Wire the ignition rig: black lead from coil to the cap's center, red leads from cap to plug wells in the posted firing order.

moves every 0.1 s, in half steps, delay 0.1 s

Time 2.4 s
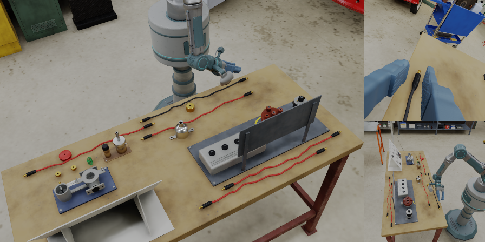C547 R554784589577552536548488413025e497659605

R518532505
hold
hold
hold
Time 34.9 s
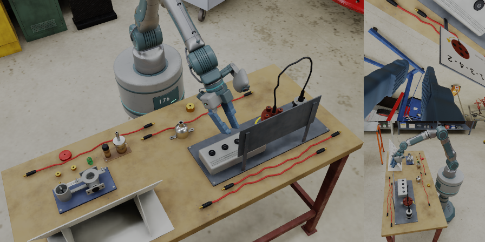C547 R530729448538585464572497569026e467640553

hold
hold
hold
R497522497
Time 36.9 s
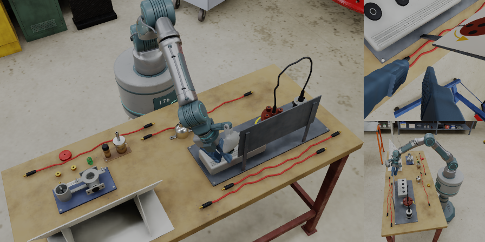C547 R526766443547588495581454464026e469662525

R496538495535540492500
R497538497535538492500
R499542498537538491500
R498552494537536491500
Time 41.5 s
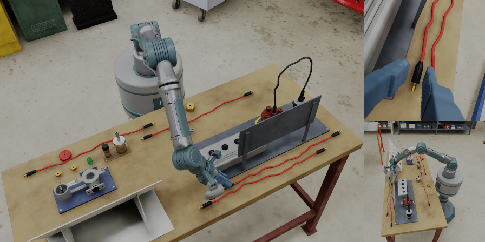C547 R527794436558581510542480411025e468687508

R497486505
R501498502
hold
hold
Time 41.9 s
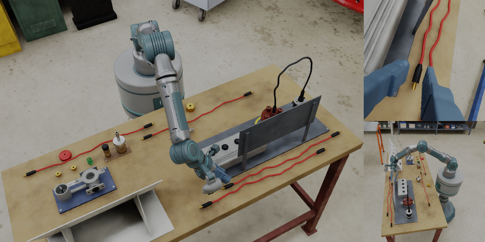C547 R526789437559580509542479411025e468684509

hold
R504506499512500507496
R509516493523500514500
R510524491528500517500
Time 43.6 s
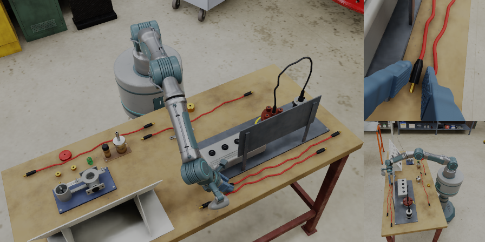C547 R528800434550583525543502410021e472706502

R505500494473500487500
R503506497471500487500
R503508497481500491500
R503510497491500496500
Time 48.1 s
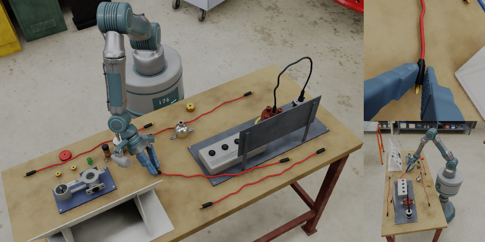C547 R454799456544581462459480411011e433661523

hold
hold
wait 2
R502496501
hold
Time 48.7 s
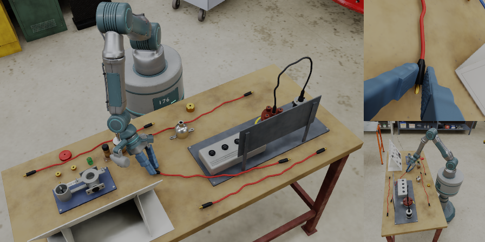C547 R454799456544581462459480411011e433661523

hold
hold
R500498500500500500514
hold
R498496501
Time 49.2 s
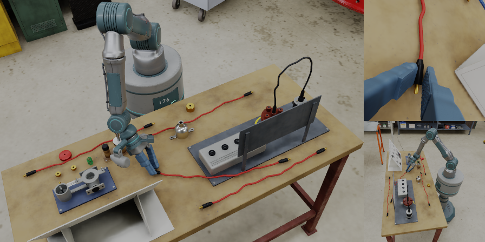C547 R454799455544582462459480411021e433661523

hold
hold
hold
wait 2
R499472504
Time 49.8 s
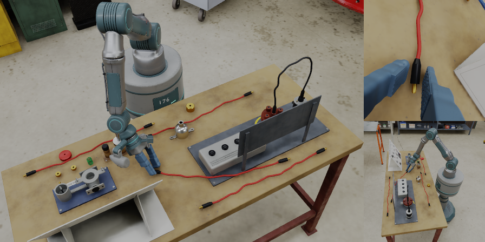C547 R454799455544582462459481411025e433661523

R498448507498494501500
R500448508493476504500
R504470507487458506500
R507486504485448506500
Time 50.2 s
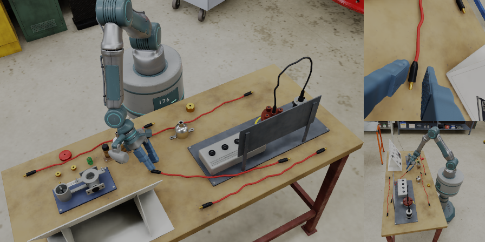C547 R454791456546581464470477408025e433657528

R506488505485444506500
R506488505486444508500
R506488505486446508500
R508490506486446508500
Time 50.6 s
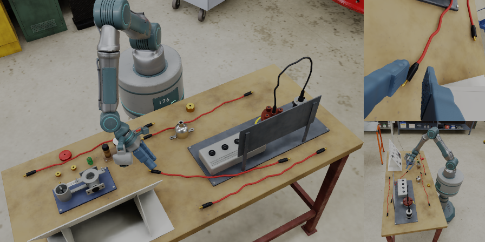C547 R455789456554581476509466406025e431658526

R506492507488446508500
R506492505488446508500
R506492505488446510500
R506492505488444510500
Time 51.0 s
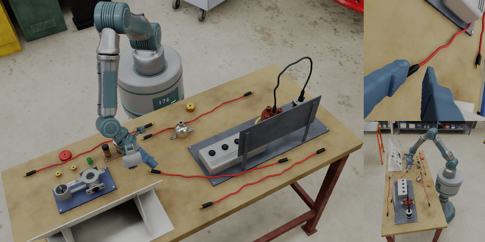C547 R456788457556582491546459421025e431661524

R506492505490444509500
R506492505493446510500
R504492505493446510500
R504492505493444512500
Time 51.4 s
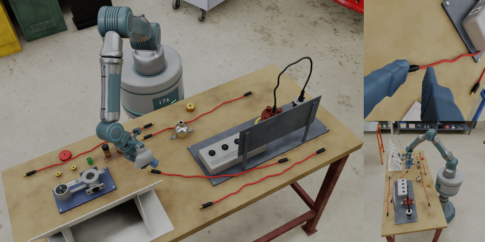C547 R457787457551586507576460449025e434663521

R504494505493444512500
R503494503496446514500
R503494503498446513500
R503494503500446515500
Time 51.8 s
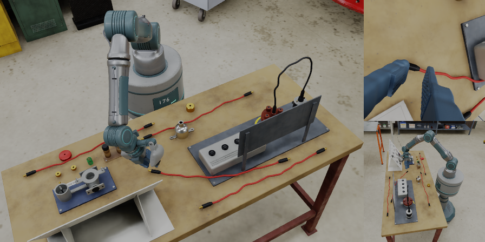C547 R458786457537590521593466485025e439666518

R503494503500446515500
R501492504502446516500
R501492504503446518500
R501494502505446517500
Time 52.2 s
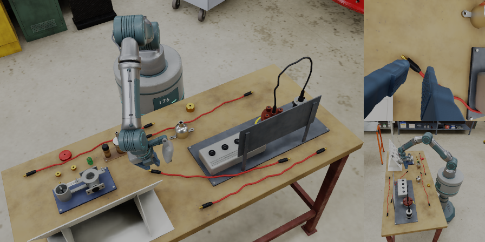C547 R458785457516593533594476523025e445669515

R502492501507446519500
R501492502510448520500
R501492502510448522500
R500492500512450521500
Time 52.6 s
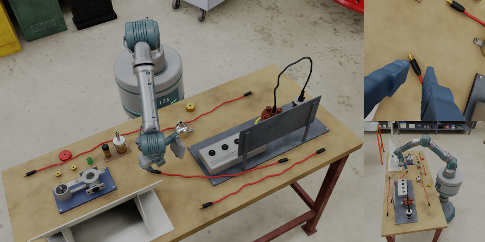C547 R458784457489591539581485557025e454673513

R500490500513450523500
R500490500515452525500
R502490499518452526500
R502490499518454528500
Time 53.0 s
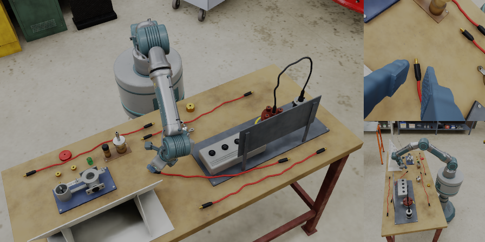C547 R458783456460583540557489581025e464678511

R504490499519456530500
R506488498521458531500
R510494497521460529500
R503510503512474519500
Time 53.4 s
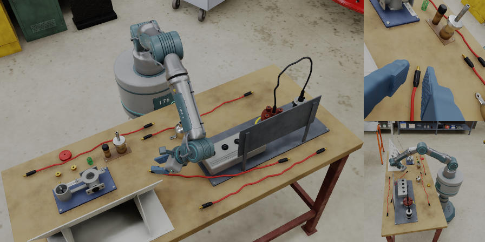C547 R459781455433566534532485594025e474685510

R496528509505490509500
R493524510
hold
hold
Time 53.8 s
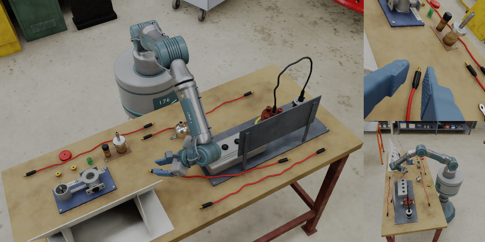C547 R458786456426560531525482595025e479690510

hold
R494514508
R489534513499498498500
R487544518
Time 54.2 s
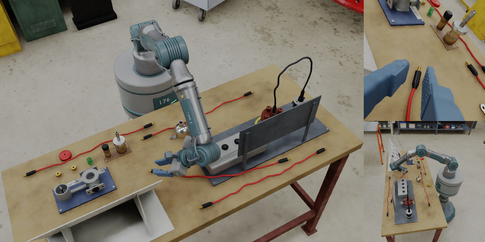C547 R458788457426561530525483595025e479690509

R489542520
R490536515
R491530513
R492520509
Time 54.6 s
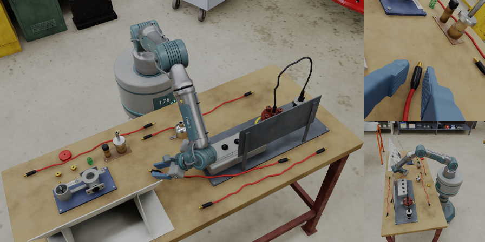C547 R455797460426561530524482595025e478693508

R495512506
R499504504
R499504504
hold
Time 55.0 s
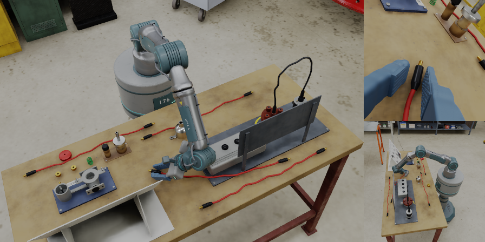C547 R455799461427561529524483596025e478694508

hold
R499502504501500498475
hold
R499502504502500499500
hold
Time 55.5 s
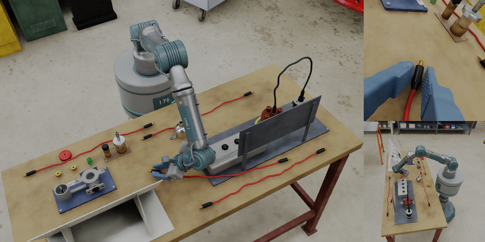C547 R454799461427562529524483596013e478694508

hold
hold
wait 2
R499474504
R498444507
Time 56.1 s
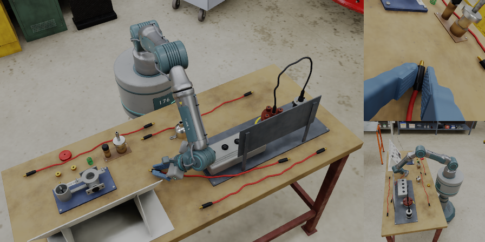C547 R454799461427561530524482595012e478694508

R492410509497502497500
R487394512494504495500
R483388513491506492500
R479390514489506491500
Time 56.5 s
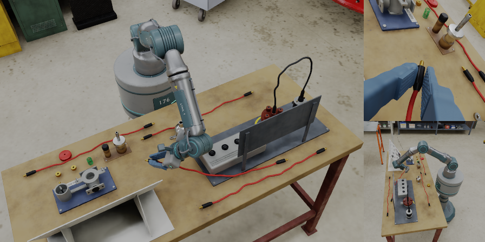C547 R453781462429564529525485596012e475681513

R479390514488508487500
R477392515487508485500
R476394517486508481500
R474396518486510479500
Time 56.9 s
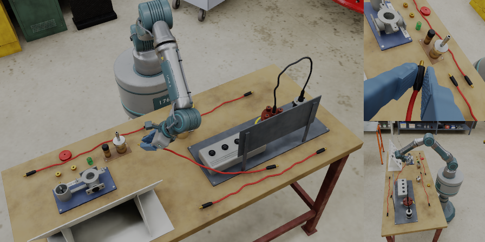C547 R448759464437574526528491595012e467662524

R467398522485512475500
R458402527485512475500
R445412534485514477500
R436422539485516477500
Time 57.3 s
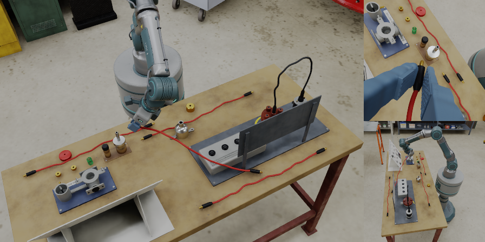C547 R440738469453586521535496594012e456646540

R427438544488520479500
R420450548490522480500
R413464552491524482500
R409476553491524482500
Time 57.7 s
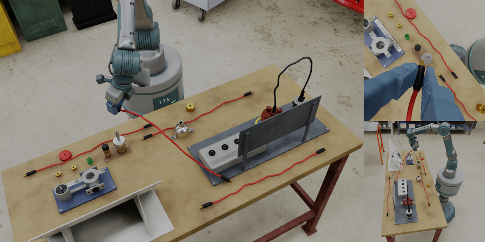C547 R424726478470594518548498588012e446637555

R408488556493526481500
R411494559493528483500
R415498566494528485500
R426498575494526485500
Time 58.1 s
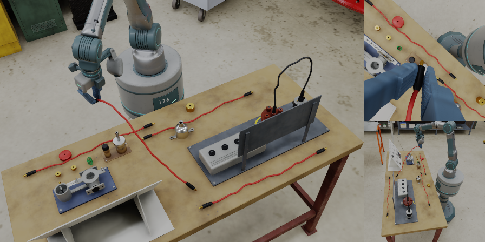C547 R405724489487598517564495577012e438633566

R459496589492520486500
R495496597492514486500
R541496592492504486500
R574498577492496486500
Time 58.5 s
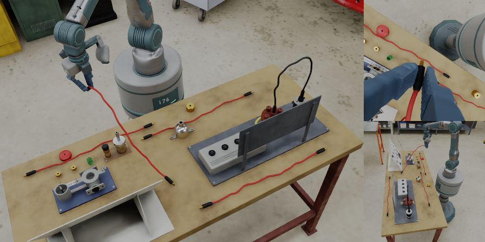C547 R399724507500599512573492568012e437630580

R594500560490488486500
R603500547489482484500
R609498537487476485500
R612496526487472485500
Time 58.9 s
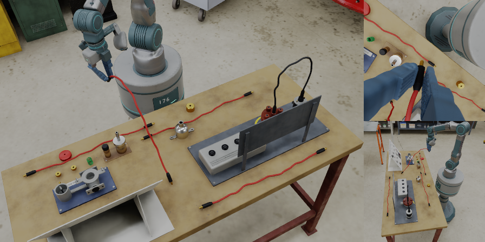C547 R419725519508600504565491575012e445628598

R614496519487470485500
R616498512487468483500
R616498506489466482500
R617496502489464482500
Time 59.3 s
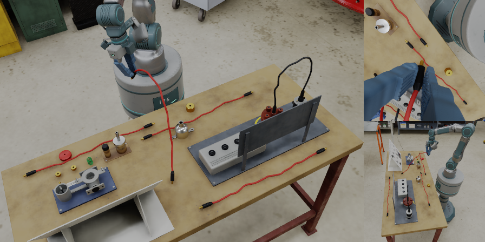C547 R442724522517598498547494588012e448629611

R617496495491464484500
R617496494493464483500
R616496490494466481500
R617496487494468481500
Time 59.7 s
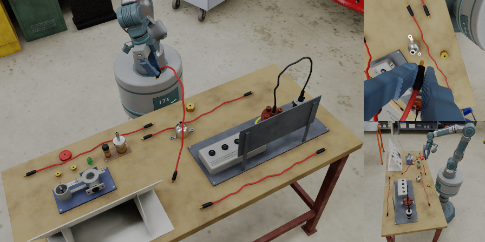C547 R466724521528596498523495597012e445629612

R616496485495468483500
R616494483495470483500
R615496481495472483500
R615498481497474482500
